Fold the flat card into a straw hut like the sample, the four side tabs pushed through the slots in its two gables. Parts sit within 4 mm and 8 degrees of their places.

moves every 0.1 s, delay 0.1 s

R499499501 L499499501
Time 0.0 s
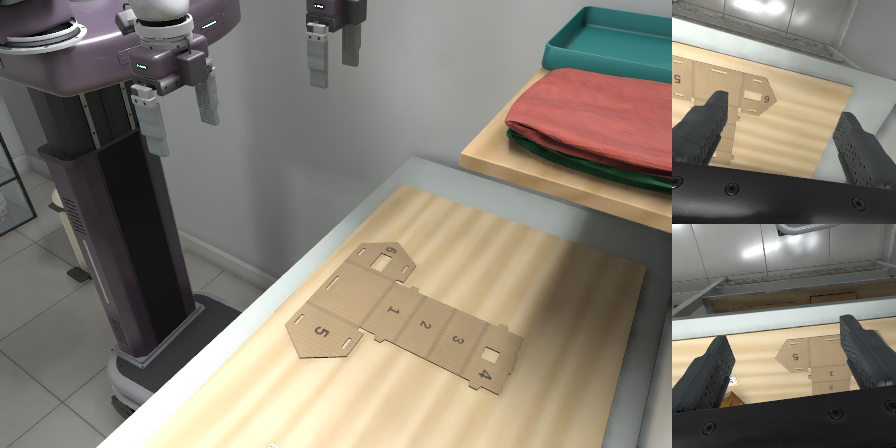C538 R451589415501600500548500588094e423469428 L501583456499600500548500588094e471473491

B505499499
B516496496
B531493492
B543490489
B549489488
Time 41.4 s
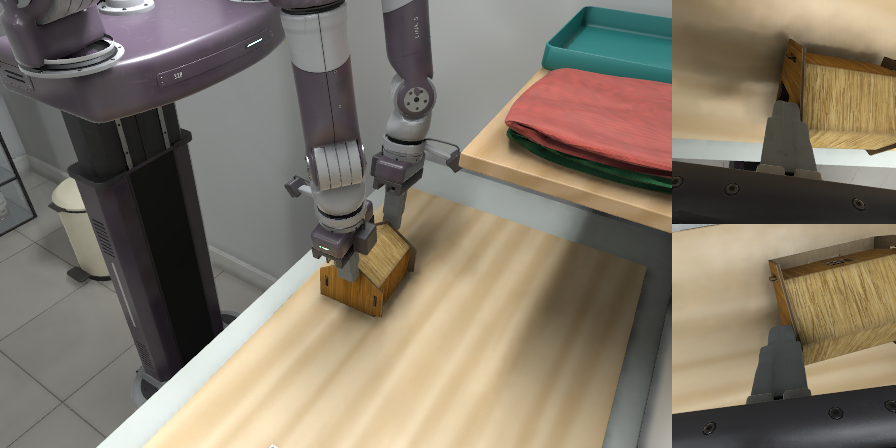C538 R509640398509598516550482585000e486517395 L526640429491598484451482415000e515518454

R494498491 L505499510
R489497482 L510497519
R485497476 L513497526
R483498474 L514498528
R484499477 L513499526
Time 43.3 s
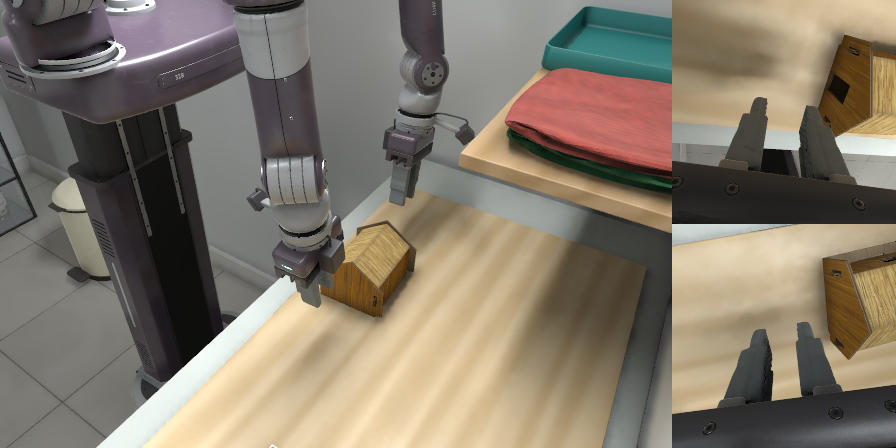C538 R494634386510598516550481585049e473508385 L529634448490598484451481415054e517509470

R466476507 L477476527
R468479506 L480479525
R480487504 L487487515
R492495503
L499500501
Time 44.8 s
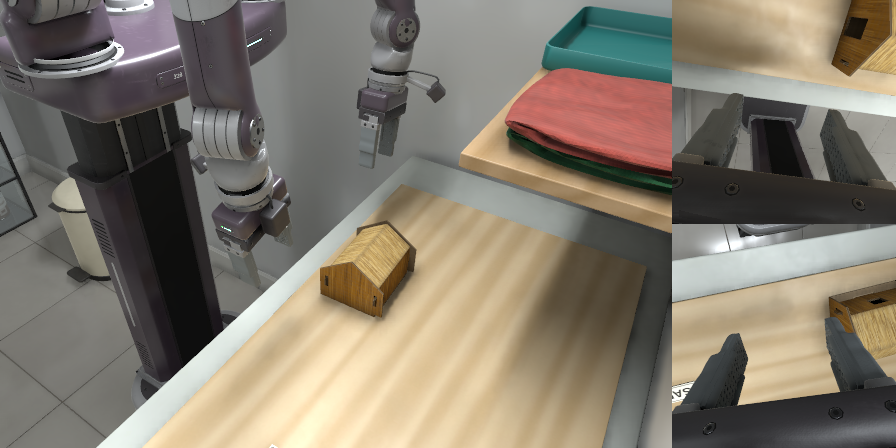C538 R480624388509598516550481584070e464499386 L520625459490598484451481415070e511501477

hold
hold
hold
hold
hold
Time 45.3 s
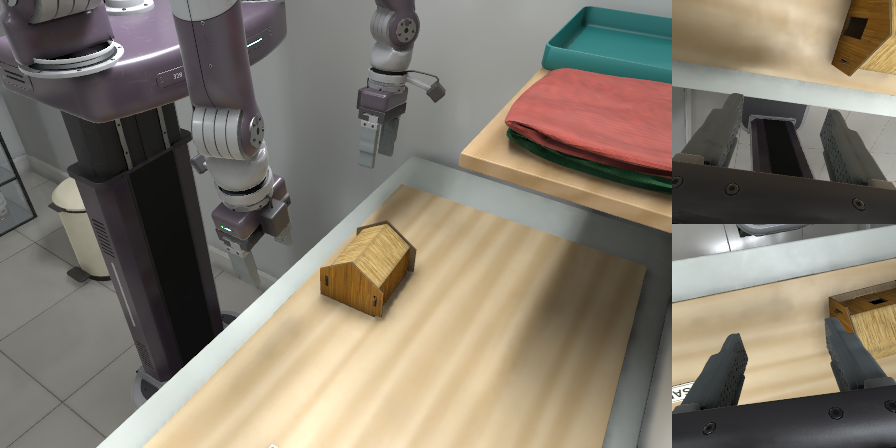C538 R480624388509598516550481584070e464499386 L520624459490598484451481415070e511501477

hold
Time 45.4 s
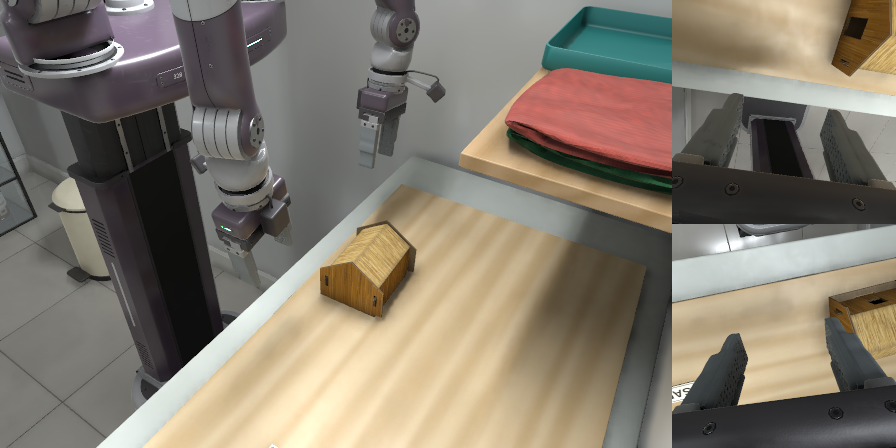C538 R480624388509598516550481584070e464499386 L520624459490598484451481415070e511501477

hold
hold
hold
hold
hold
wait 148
done
